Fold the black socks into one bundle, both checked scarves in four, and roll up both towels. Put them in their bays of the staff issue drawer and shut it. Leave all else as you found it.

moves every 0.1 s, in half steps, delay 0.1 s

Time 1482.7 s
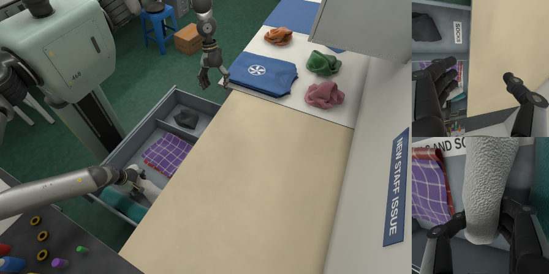C553 R419725354516594530456534417026t500477646i523521647m500521646r477521647e368613284 L505658436514594470587474459079t500549645i523453647m500453647r477452647e472580527

R493506490493500502500
R493504490496500502500
R493506490496500502500
R493506490495500504500
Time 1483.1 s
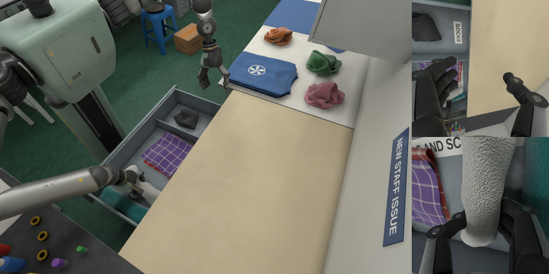C553 R418727351514595527455530416026t500477645i523521647m500521646r477521647e368613284 L505658436514594470587474459079t500549645i523453647m500453647r477452647e472580527

R493506490492500504500
R493506490489500504500
R494508491488500506500
R494508491490500507500
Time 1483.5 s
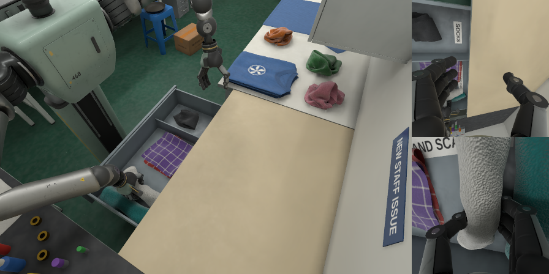C553 R416728349512597521455524414026t500477645i523521647m500521646r477521647e371613285 L505658436514594470587474459079t500549645i523453647m500453647r477452647e472580527

R495508494490500507500
R495508496489500504500
R499508502486500505500
R501506506484500508500
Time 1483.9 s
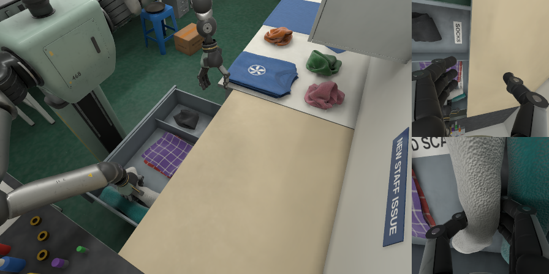C553 R415731347507599513454515413026t500477645i523521647m500521646r477521647e376614287 L505658436514594470587474459079t500549645i523453647m500453647r477452647e472580527

R504506511483500509500
R506506512486500509500
R504502508492500504500
hold
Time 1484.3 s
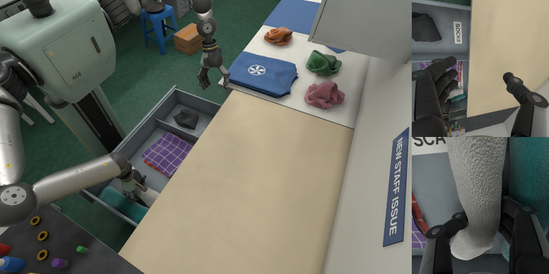C553 R416732349501600502453502412026t500477645i523521647m500521646r477521647e388617292 L505659436514594470588474459079t500549645i523453647m500453647r477452647e472580527

hold
hold
hold
hold
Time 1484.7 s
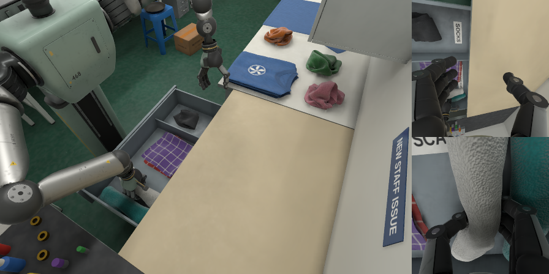C553 R416732349500600500453500412026t500477645i523521647m500521646r477521647e390617293 L505658436514594470587474459079t500549645i523453647m500453647r477452647e472580527

hold
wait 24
R499500504
R502500507500498500500
R502500507
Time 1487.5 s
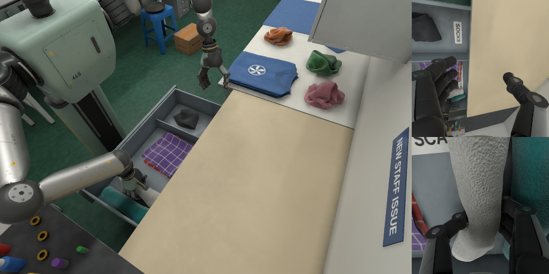C553 R416732349500600500453501412026t500477645i523521647m500521646r477521647e390617293 L505658436514594470587474459079t500549645i523453647m500453647r477452647e472580527

R502498507500496500500
R502500507
R501500506498498499500
R499500504
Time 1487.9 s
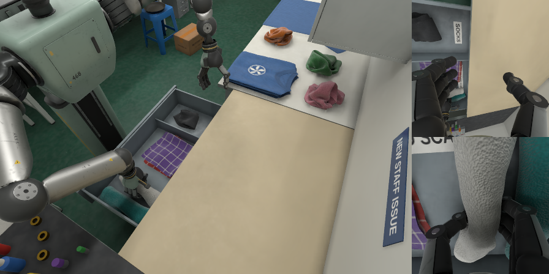C553 R417733351500600500455500411026t500477645i523521647m500521646r477521647e392617294 L505658436514594470587474459079t500549645i523453647m500453647r477452647e472580527

R499498502500498500500
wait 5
R498500499
hold
hold
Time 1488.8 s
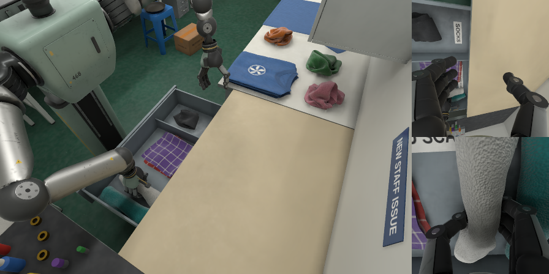C553 R418733351500600500456500410026t500477645i523521647m500521646r477521647e392618294 L505658436514594470587474459079t500549645i523453647m500453647r477452647e472580527

hold
R500498503t500496500i500503500m500504500r500504500
R500496503t500498500i500502500m500502500r500502500
R500496503t500495500i500505500m500505500r500505500
R499496502t500493500i500507500m500507500r500507500
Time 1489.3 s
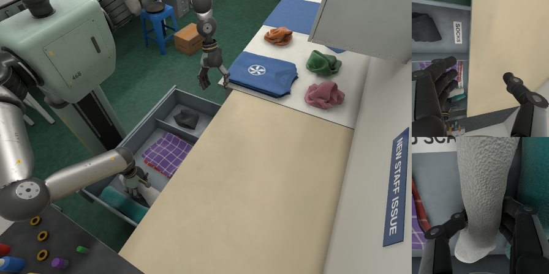C553 R418732351500600500456500410030t500475645i523523647m500523646r477524647e393618295 L505658436514594470587474459079t500549645i523453647m500453647r477452647e472580527

R499494502t500490500i500510500m500510500r500510500
R499494502t500499500i500501500m500501500r500501500
R499494502t500498500i500501500m500501500r500501500
R500494500t500496500i500503500m500503500r500503500
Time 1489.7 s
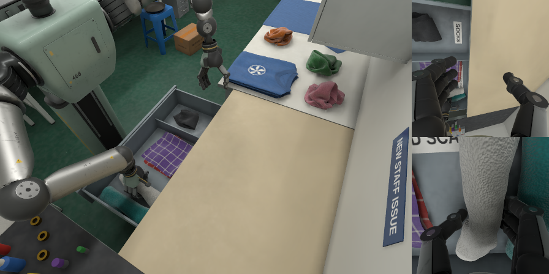C553 R418731352500600500456500410043t500469645i523530647m500530647r477530647e393617295 L505658436514594470587474459079t500549645i523453647m500453647r477452647e472580527

R498492499t500492500i500507500m500508500r500507500
R497492500t500489500i500510500m500510500r500510500e506492502
R499494502t500490500i500509500m500509500r500509500
R500492500m500506500
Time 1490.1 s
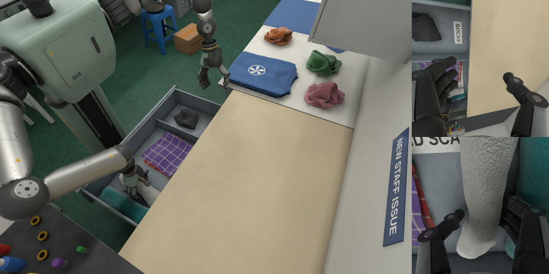C553 R418730352500600500456500410058t500462645i523537647m500537647r477537647e393616295 L505658436514594470587474459079t500549645i523453647m500453647r477452647e472580527

R498492499
R498492499
hold
Ri500501500
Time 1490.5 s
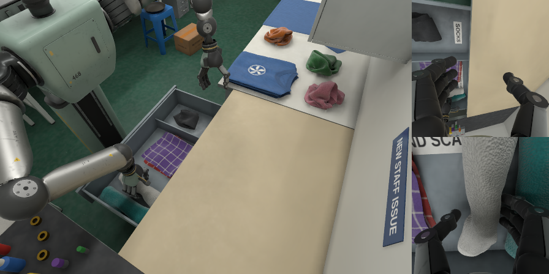C553 R418729352500600500456500410067t500457645i523541647m500541647r477541647e394615294 L505658436514594470587474459079t500549645i523453647m500453647r477452647e472580527

hold
hold
R497488500t500497500i500503500m500503500r500503500
R497478500m500504500r500504500
R500474500t500497500i500503500
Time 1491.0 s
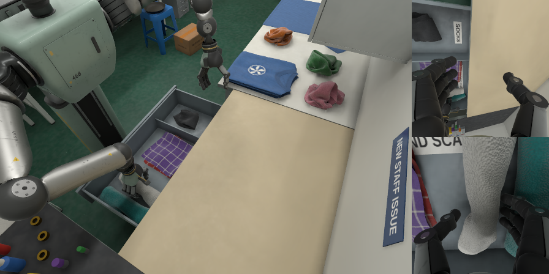C553 R418727352500600500456500410069t500456645i523543647m500543647r477542647e394614294 L505658436514594470587474459079t500549645i523453647m500453647r477452647e472580527

R500472500
R499472502
R499474502500502500500
R500474500
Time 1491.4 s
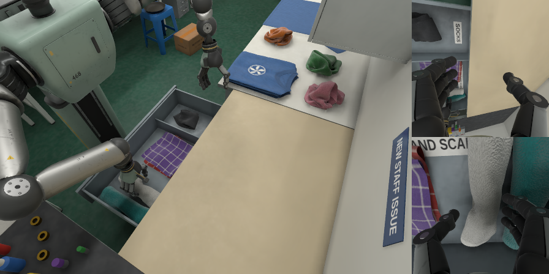C553 R418721352500600500456500410073t500454645i523545647m500545647r477545647e393611293 L505658436514594470587474459079t500549645i523453647m500453647r477452647e472580527

R499474502
R499474502500502500500
R499472502
R499472502
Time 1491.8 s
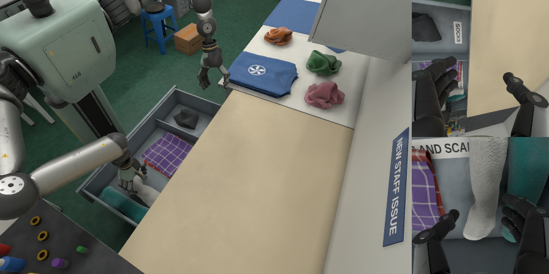C553 R418716352500600500455500411074t500454645i523545647m500545647r477545647e393608293 L505658436514594470587474459079t500549645i523453647m500453647r477452647e472580527

R500472503500502500500
R502472504
R499474504
R499472504
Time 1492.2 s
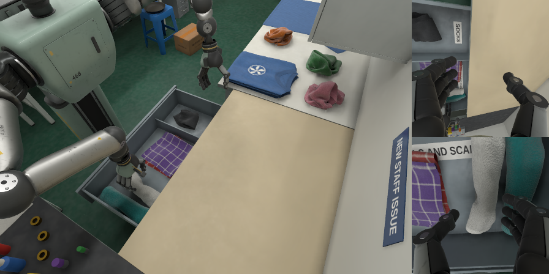C553 R419710353500600500454500411074t500454645i523545647m500545647r477545647e394604292 L505658436514594470587474459079t500549645i523453647m500453647r477452647e472580527

R500472503501502498500
R499484502
hold
hold
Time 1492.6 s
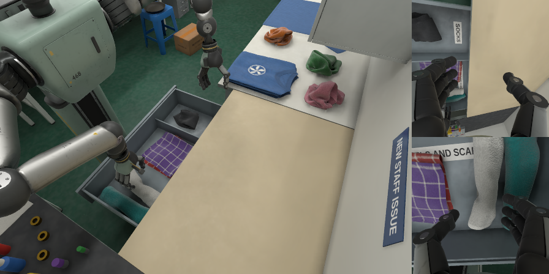C553 R419706353501600500453500412074t500454645i523545647m500545647r477545647e394601292 L505658436514594470587474459079t500549645i523453647m500453647r477452647e472580527

hold
R490500510496500505500e528492516
R483500519492498511500e553496533
R482500524489498512500e559498538
R480502523490500510500e557494544
